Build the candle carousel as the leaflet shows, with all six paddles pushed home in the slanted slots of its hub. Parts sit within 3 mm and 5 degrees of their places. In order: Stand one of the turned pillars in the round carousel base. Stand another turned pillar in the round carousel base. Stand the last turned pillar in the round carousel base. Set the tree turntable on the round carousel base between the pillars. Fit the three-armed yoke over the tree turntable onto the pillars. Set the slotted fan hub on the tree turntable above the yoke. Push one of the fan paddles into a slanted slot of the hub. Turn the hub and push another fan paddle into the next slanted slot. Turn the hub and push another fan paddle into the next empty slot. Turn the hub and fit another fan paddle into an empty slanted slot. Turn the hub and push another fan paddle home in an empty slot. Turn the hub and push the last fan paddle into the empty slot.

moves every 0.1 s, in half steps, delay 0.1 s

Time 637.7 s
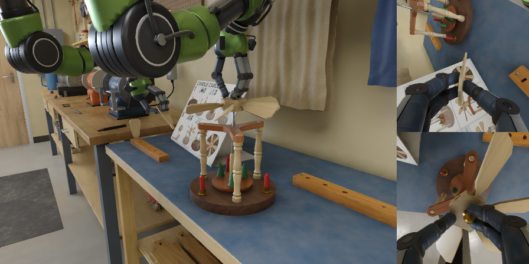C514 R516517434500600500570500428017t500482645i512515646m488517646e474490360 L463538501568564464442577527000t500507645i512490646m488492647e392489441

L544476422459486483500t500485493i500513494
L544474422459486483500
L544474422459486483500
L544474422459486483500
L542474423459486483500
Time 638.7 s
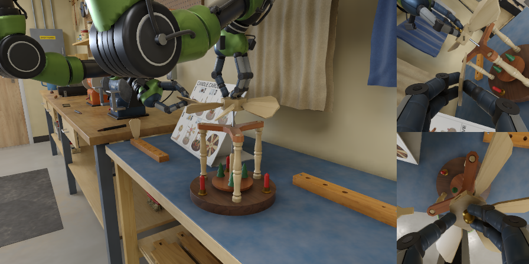C514 R516517434500600500571500429017t500482645i512515646m488517646e474489360 L485526465589516457466586461000t500507645i512491646m488491647e387492429

L536494453491498496500
L532498462
L524500472
L514498482
hold
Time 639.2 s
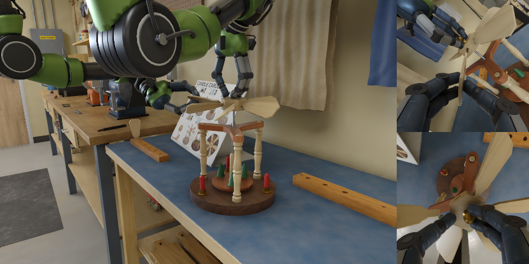C514 R516517434500600500571500429017t500482645i512515646m488517646e474489360 L493525456590511458469584456000t500507645i512491646m488491647e387492427

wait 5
L498500498
hold
hold
hold
L500498498
L503498495502502500500
L508498492
L510498491504504501500
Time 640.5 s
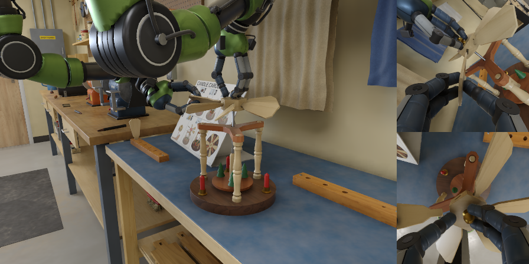C514 R516517434500600500571500429017t500482645i512515646m488517646e474489360 L493525455590511458469584456000t500507645i512491646m488491647e387492427

L510498491
L508498492502504500500
L508500490502502500500
L508498490
L508498488
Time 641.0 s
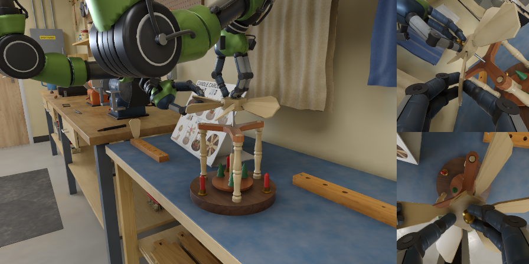C514 R516517434500600500571500429017t500482645i512515646m488517646e474489360 L496525454589512456468585459000t500507645i512491646m488491647e388492428

L508498488
L508500488
L508500490
L508498490
L508498490t500486493m500514493
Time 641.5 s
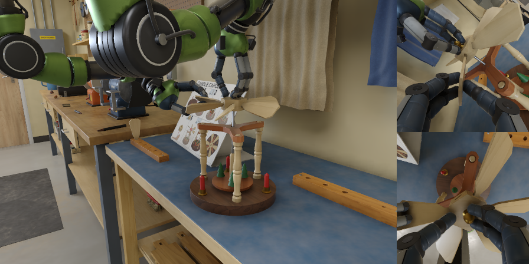C514 R516517434500600500571500429017t500482645i512515646m488517646e474489360 L498525451589513456468585459000t500507645i512491646m488491647e389492428

L506498490
hold
hold
R498498498 L498498498
hold
hold
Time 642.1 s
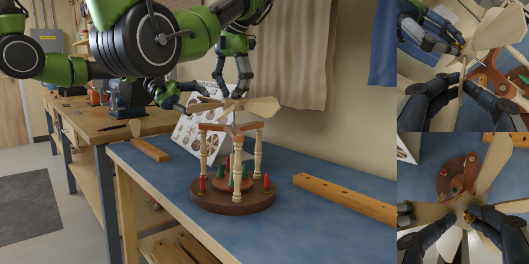C514 R516517434500600500571500429017t500482645i512515646m488517646e474489360 L499525450589513456467585459000t500507645i512491646m488492646e389492428

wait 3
Rt500514494i500490496m500488496 Lt500492497i500507497m500508497
Rt500508497i500496498m500494498 Lt500499500i500501500m500501500
Rt500500499i500503500m500501500 Lt500501500i500499500m500499500
Rt500496501i500505501m500503501 Lt500503500i500497500m500497500
Ri500506501 Lt500504499i500496499m500497499
Lt500509500i500493500m500493500
Rt500498500m500501500 Lm500494500
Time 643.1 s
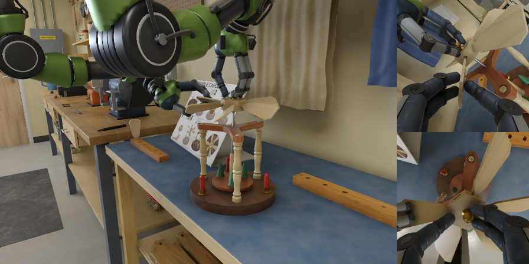C514 R516517434500600500571500429023t500479646i512519646m488520647e474489360 L499525450589513456468585459005t500511645i512487646m488488646e389492428

Lt500506500i500497500
Li500499500
Ri500499500
L498500498
R498494498500502500500 L497502497
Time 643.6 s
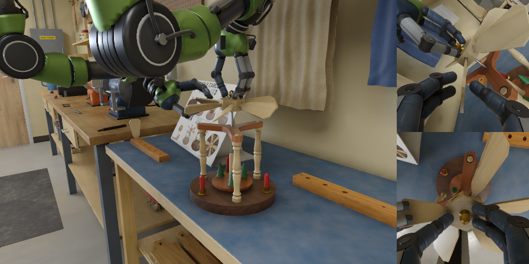C514 R516517434500600500571500429025t500478645i512521647m488520647e474489360 L499525450589513456468585459017t500518645i512483646m488483647e389492428

R498492498500510500500 L494504499
R500492498500522500500 L489502505
R500496498500534500500 L479500517
R500498500500542500500 L466498530
R498498500500546500500 L456500543502502502500
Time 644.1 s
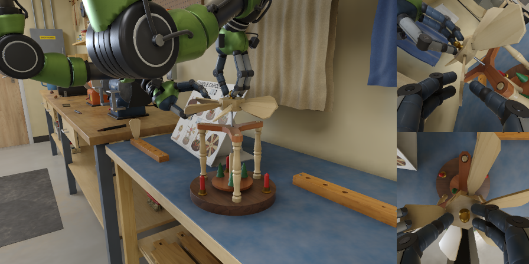C514 R516516434500600500559500419025t500478645i512520647m488520647e473490359 L497525452589513456468585459018t500518645i512483646m488483647e388492428

R498498500500546500500 L449504557509504502500
R498498498502546498500 L448510567518506506500
R500498498502546498500 L446518576529508510500
R500498498500546500500 L445522582536512514500
R500498500500546500500 L442524585540514515500
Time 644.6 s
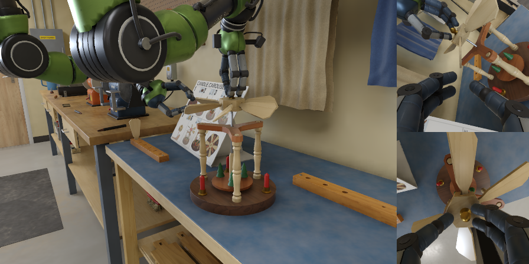C514 R516516434500600500529500404025t500478645i512520647m488520647e469491355 L486527465587520454464588469018t500518645i512483646m488483647e389491431

R500498498500546500500 L442522587540514515500
R498500498500546498500 L442522587541514517500
R500498498500546498500 L442520587541512517500
R500498498500544500500 L442520587541514517500
R500500498502540500500 L440520586541514517500
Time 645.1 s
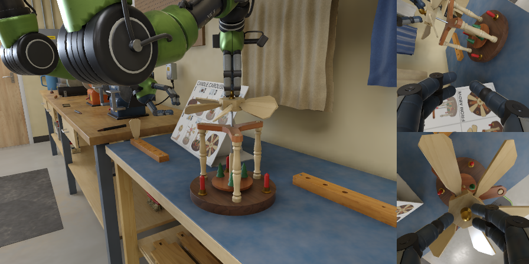C514 R517515434500600499489499401025t500478645i512520647m488520647e466492353 L472534487577546456450587504018t500518645i512483646m488483647e391490437

R500504498502528500500 L440518586541514517500
R500506498500516498500 L440518586541514517500
L442518585541514517500
R498500498500502500500 L440518586541514519500
L440516586539514520500
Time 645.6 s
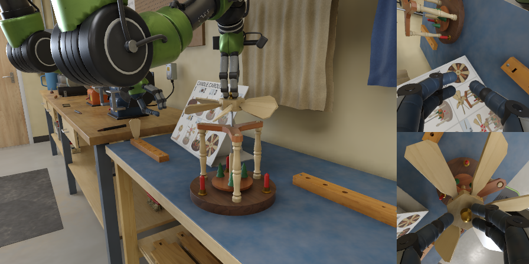C514 R517516434500600500472500404025t500478645i512520647m488520647e465492352 L459538506566566464443575533018t500518645i512483646m488483647e392489443

L440514586539514520500
L439514584541514519500
L439514584541514519500
L439514584541514519500
L439512584539514520500
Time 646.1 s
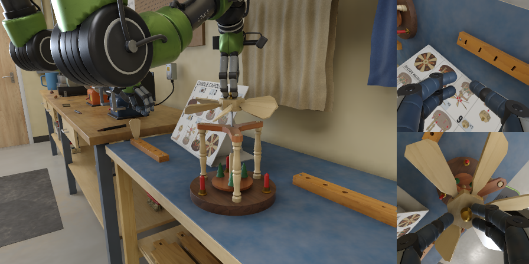C514 R516516434500600500472500404025t500478645i512520647m488520647e465492352 L443543528550585483439549562018t500518645i512483646m488483647e392488447

L439512582539516520500
L439512582539516520500
L439512582539516520500
L442516577539514518500
L448526569535512517500
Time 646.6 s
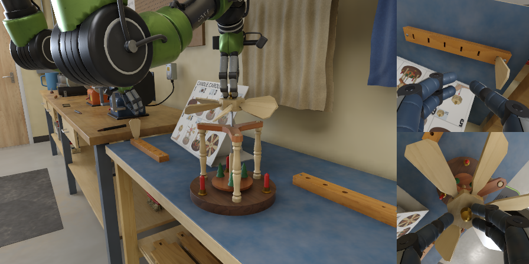C514 R516516434500600500472500404025t500478645i512520647m488520647e465492352 L430546546537593502442522578018t500518645i512483646m488483647e390487450

L463536556527510512500
L480542539520508508500
L498546525513504505500
L507548515
L512542509
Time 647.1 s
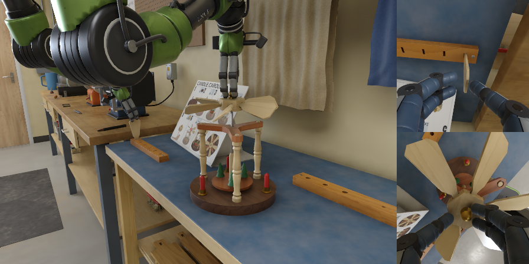C514 R516516434500600500472500404025t500478645i512520647m488520647e465492352 L422556559529594517447501585018t500518645i512483646m488483647e390486453

L512530506
L506518501
hold
hold
hold
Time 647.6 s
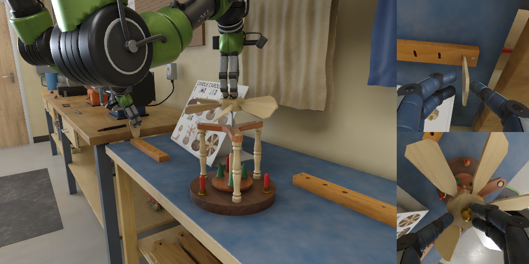C514 R516516434500600500472500404025t500478645i512520647m488520647e465492352 L424562561529594518447500585018t500518645i512483646m488483647e392485456

hold
hold
L502498498
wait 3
Rt500507500i500495500m500495500 Lt500496500i500504500m500505500
Rt500510500
Rt500505500i500495500m500495500 Lt500496500m500505500
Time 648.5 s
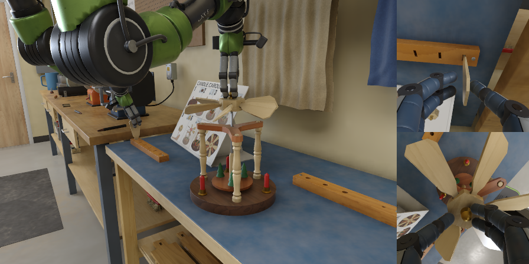C514 R516516434500600500472500404020t500481645i512518647m488518647e465492352 L424562561529594518447500585015t500516645i512484646m488485647e392485456

Rt500505500i500495500m500494500 Lt500495500i500504500m500505500
Ri500495500m500495500 Li500504500m500505500
Rt500504499i500498499m500497499 Lt500495500i500504500m500505500
Rt500509496i500494497m500494497 Lt500495500i500504500m500505500
Rt500511495i500493497m500493497 Lt500495500i500504500m500505500
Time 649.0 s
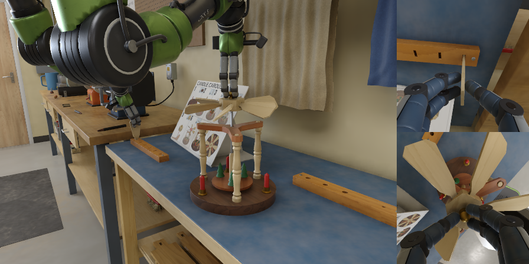C514 R516516434500600500472500404009t500487646i512513647m488513647e465492352 L424562561529594518447500585003t500511645i512489646m488491647e392485456

Lt500498499i500501500m500502499
Rt500510496i500492497m500493497 Lt500493496i500505497m500507496
Ri500491496m500493497 Lt500487493i500510495m500511494
Lt500485492i500512495m500512494
R500500498500498500500i500490496m500494498 L500494498
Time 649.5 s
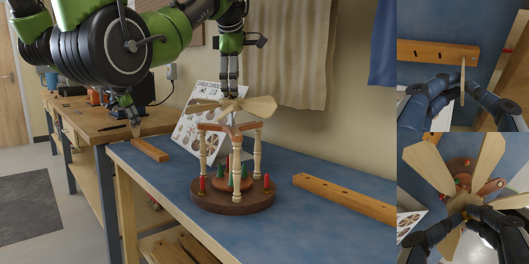C514 R516516434500600500472500404004t500491644i512513646m488510645e465492352 L424562561529594518447500585000t500508645i512491646m488493646e392485456

R499500496500494500500 L500486498
R499500496500486500500 L500476498i500511495
R499500496500476500500 L500462498m500512495
R500500498500468500500 L501452496498500498500
R500500498500462500500 L508450488493498497500
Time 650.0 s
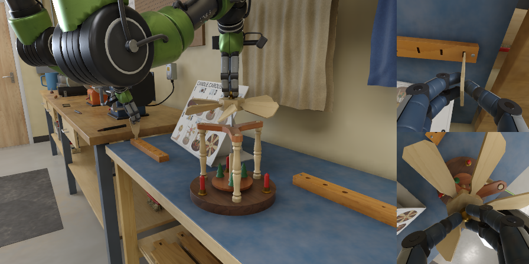C514 R516516434500600500480500402003t500491644i512512646m488510645e465492352 L424558561529594518447500585000t500508645i512491646m488493646e391485455

R499500496500460500500 L518456473488494492500
R499500496502460500500t500508497i500491497m500496499 L532466454479490488500
R499500496502462500500 L543474435472488486500
R499500496500462500500 L550478425465486483500
R499500496500462500500 L553482418463486482500
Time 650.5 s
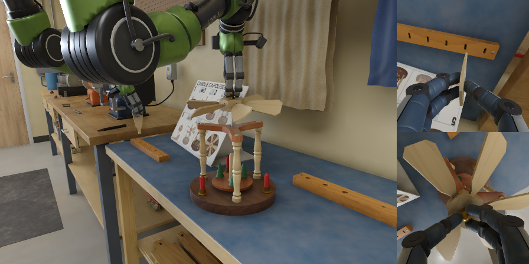C514 R516516434500600500513500401004t500491644i512513646m488510645e467491353 L430549552535593507442516580000t500508644i512491646m488493647e392486453

R500500498500460500500t500507497 L555482418461484480500
R498500498500460500500m500497499 L555482416461484480500
R497500497500460502500t500506498 L554482414461484480500
R499500496500462502500i500492497 L554482414461484480500
R499500496500462500500 L554480414461486480500
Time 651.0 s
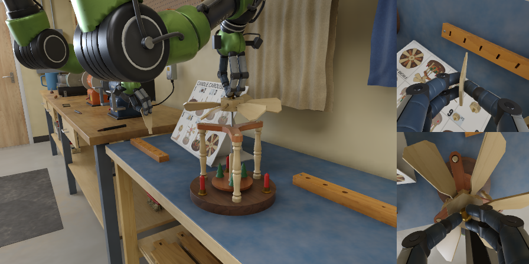C514 R516516434500600500544500410004t500490644i512512646m488510645e470491356 L443545532549586486437547562000t500508644i512491646m488493647e393487450

R499500496500462500500m500498499 L554478414461486480500
R499500496500462500500t500505498i500493497 L552478412461486480500
R499500496500466500500 L552478412459484481500
R500500498500474500500 L552478412459484481500
R498500498500484500500m500498500 L552478412459484481500
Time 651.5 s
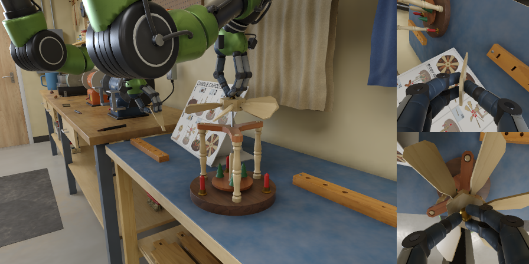C514 R516516434501600500566500425004t500490644i512512646m488510645e473490359 L455541514563572470440569540000t500508644i512491646m488493647e393488446

L552478412461486480500
Ri500492497 L552478412459486483500
L552476412459486483500
L549476411459486483500
L550474413459486481500
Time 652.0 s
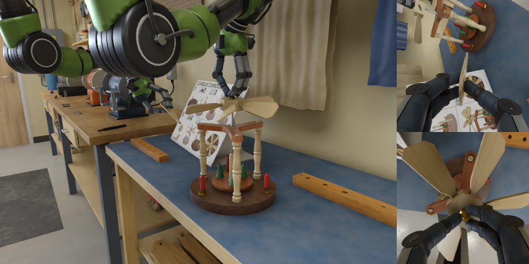C514 R516516434501600500571500430004t500490644i512512646m488510646e474490360 L468534492577549458448586505000t500508644i512491646m488493647e391490440

L549474411459486483500
L550472413459486483500
Rt500504498i500493497m500499499 L548474413461486482500
L546474416461486484500t500487494m500513494
R500500498 L546478422466488487500
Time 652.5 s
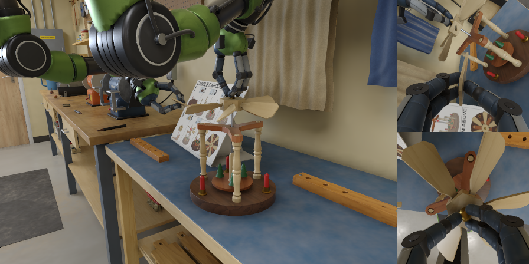C514 R516516434501600500571500430004t500490644i512512646m488510646e474489360 L479529474586526456460588475000t500508644i512491646m488493647e389491433

Rt500506498m500498500 L544482431475492489500
Rt500508497i500491497m500496499 L542488441484494491500
Rt500509497 L540494452
Rt500508497 L534498461
Rt500507497 L525498474
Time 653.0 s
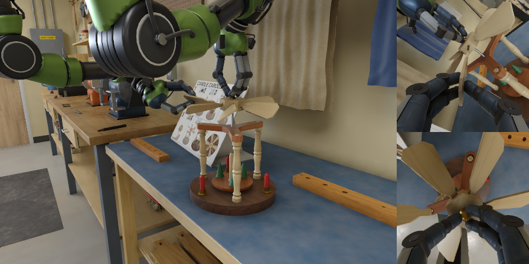C514 R516516434501600500571500430004t500491644i512512646m488510646e474489360 L491525458590512458469585457000t500508644i512491646m488493647e386492427

Rt500506497i500492497m500497499 L514498482
Rt500505498i500493497m500498499
hold
Ri500492497m500498500
hold
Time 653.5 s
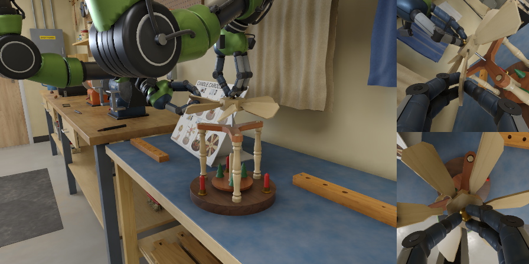C514 R516516434501600500571500430004t500490644i512512646m488510646e474489360 L493525455590512458469585457000t500508644i512491646m488493647e387492427

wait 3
L498500500
Rt500504498i500493497m500499499
Rt500504499
hold
Rt500505498i500492497m500498500
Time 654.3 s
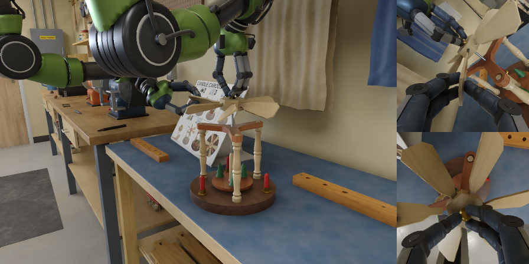C514 R516516434500600500571500430004t500490645i512512646m488510646e474489360 L493525456590512458469585457000t500508644i512491646m488493647e387492427

Rt500506498
hold
Rt500505498 L499500494502498500500
Ri500494498m500499500 L499498488503494497500
Rt500504499 L498498484503492497500
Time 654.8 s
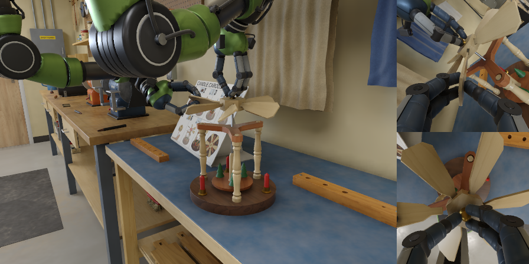C514 R516516434500600500571500430004t500490645i512512646m488510646e474489360 L493525455590512459469585457000t500508644i512491646m488493647e386492427

Rt500503499i500495498 L498496484503492495500
L501498485503494495500
Rm500501500 L504498489503496497500
Rt500502499 L506500488
Ri500496498 L508500490500498500500t500488494i500512494m500514493
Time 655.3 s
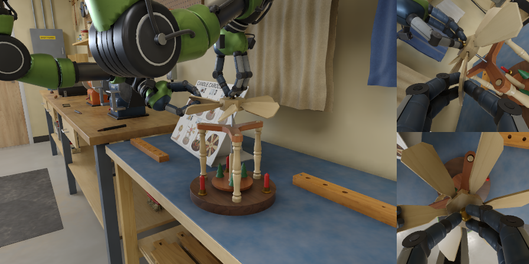C514 R516516434501600500571500430005t500490645i512512646m488511646e474489360 L494524453593510464474587458000t500508644i512491646m488493647e383492423

L508500490
Rt500504499i500494498m500499500 L508498490
Rt500505498i500493498m500498500 L508498490
Rt500506497i500492497m500497499 L508498490
L508500490
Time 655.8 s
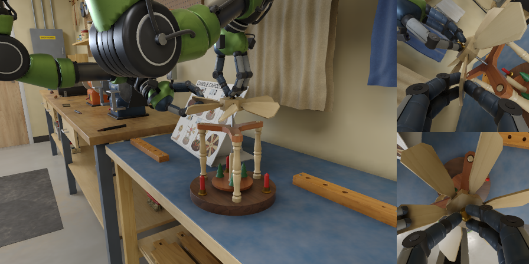C514 R516516434500600500571500430004t500490645i512512646m488511646e474489360 L496525450593510465474587457000t500508644i512492646m488493646e383492423

Rt500505498i500493497m500498499 L508500490
Ri500492497
Rt500506498i500491497m500497499 L503498495
R498498498t500506498m500496499 L498498498
hold
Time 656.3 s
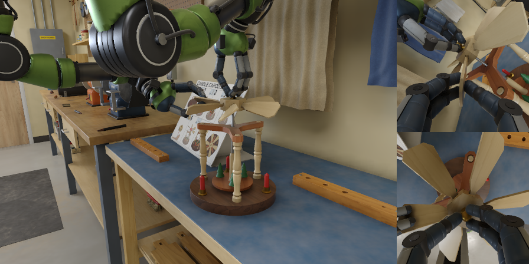C514 R516516433501600500571499430004t500491644i512513646m488511646e474489360 L497525449593510465474587457000t500508644i512492645m488493646e383492423

Ri500490496
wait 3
Rt500505498i500493497m500498499 Lt500492497i500507497m500509496
Rt500504499i500494498 Lt500498499i500502499m500502499
Rm500499500 Lt500501500i500499500m500499500
Rt500503499 Lt500502500i500498500m500498500
Ri500494498m500499500 Lt500503500i500497500m500497500
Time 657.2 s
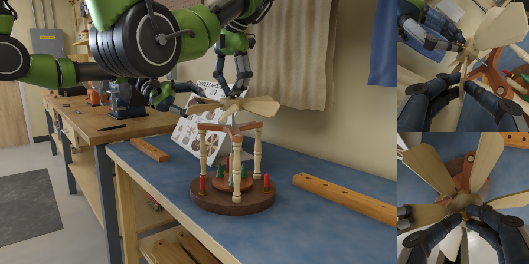C514 R516516433501600500571500430004t500491645i512512646m488511646e474489360 L497525449593510465474587457001t500510645i512491646m488492646e383492423

Rt500502499i500495498m500499500 Lt500505500i500494500m500493500
Rm500501500 Lt500507500i500494500m500492500
Rt500502499i500496499
Lt500503501i500497501
Rm500499500
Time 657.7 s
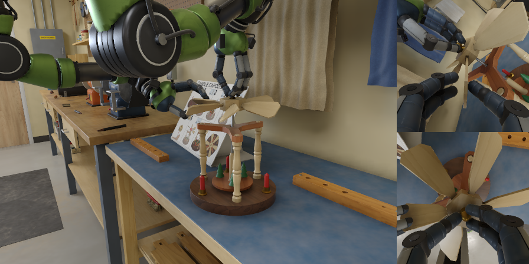C514 R516516433500600500571500430005t500490645i512512646m488511646e474489360 L497525449593510465474587457015t500517645i512485646m488485646e383492423

Ri500495498
L498502498
L496504499
L490502502
L484500510t500501500
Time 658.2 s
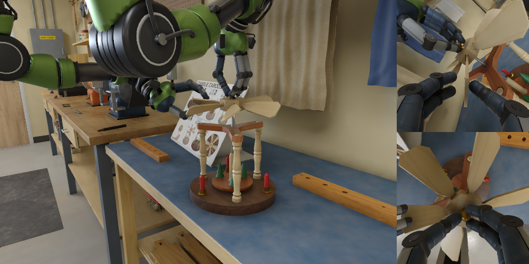C514 R516516433500600500571500430005t500490645i512512646m488511646e474489360 L497525449593510465474587457017t500518646i512483647m488483646e383492423

L472498521
R500500498500502500500 L462496529
R500500498500506500500 L452490534502498498500
R498500498500512500500 L448474532505494495500
R498500498500522500500 L445448521510484491500
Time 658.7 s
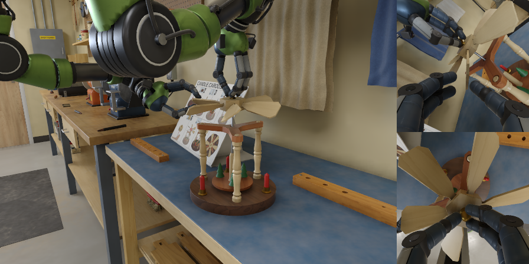C514 R516516433500600500570500429005t500490645i512512646m488511646e474489360 L490525455593510465475587457018t500518646i512483647m488483646e381492422

R498500498500532500500 L444426507513478487500
R498500498500536500500 L448414496515476484500
R498500498500536500500 L454416494513476485500
R500500498502528500500 L466434493510482490500
R500500500502518498500 L479458497506488492500
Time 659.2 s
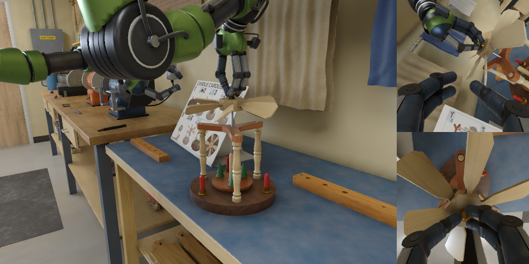C514 R516516434500600500552500415004t500490645i512511646m488511646e472490358 L478509457598504480489592463018t500518646i512483647m488483646e370491409

R500500500500510498500 L490480500
hold
hold
hold
hold
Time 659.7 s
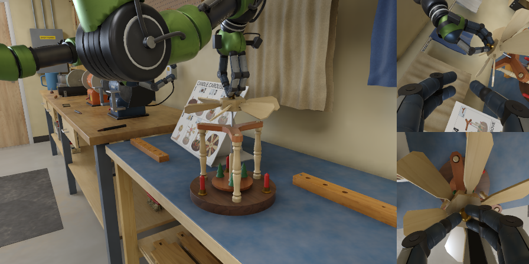C514 R516516434501600499544499410004t500490645i512511646m488511646e471491357 L476504458599502486493594465018t500518646i512483647m488483646e367490405

hold
hold
R500500498500502500500
R500500500500508500500
R500500500500514500500t500503499i500497499
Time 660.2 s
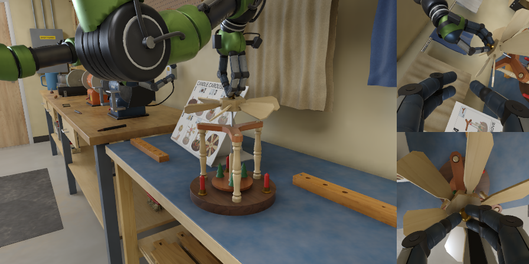C514 R516516434501600499544499410004t500490645i512511646m488511646e471491357 L476504457599502486494594465018t500518646i512483647m488483646e367490405

R498500498500518500500
R498500498500518500500
R498500498502514500500
hold
R500500498
